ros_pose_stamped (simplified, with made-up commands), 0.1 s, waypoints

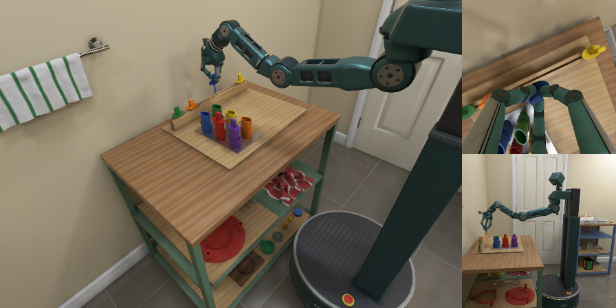R 761 66 170, 25 -18 -95, -79 -60 -10, 10, tips 0 -15 152, 10 6 151, -12 7 151. Base. Camera -109 806 679, 56 -52 -65, -71 -70 -6
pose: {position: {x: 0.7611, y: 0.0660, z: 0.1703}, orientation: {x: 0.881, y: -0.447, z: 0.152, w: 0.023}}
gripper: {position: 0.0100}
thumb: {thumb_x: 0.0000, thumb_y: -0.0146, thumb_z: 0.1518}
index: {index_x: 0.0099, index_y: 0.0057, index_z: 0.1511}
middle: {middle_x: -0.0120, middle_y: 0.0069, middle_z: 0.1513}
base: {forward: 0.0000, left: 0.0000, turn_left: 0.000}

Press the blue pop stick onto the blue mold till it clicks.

pose: {position: {x: 0.7473, y: 0.0945, z: 0.1803}, orientation: {x: 0.929, y: -0.341, z: 0.141, w: 0.010}}
gripper: {position: 0.0000}
thumb: {thumb_x: 0.0000, thumb_y: -0.0079, thumb_z: 0.1488}
index: {index_x: 0.0019, index_y: 0.0017, index_z: 0.1470}
middle: {middle_x: -0.0030, middle_y: 0.0019, middle_z: 0.1464}
base: {forward: 0.0002, left: 0.0000, turn_left: 0.000}
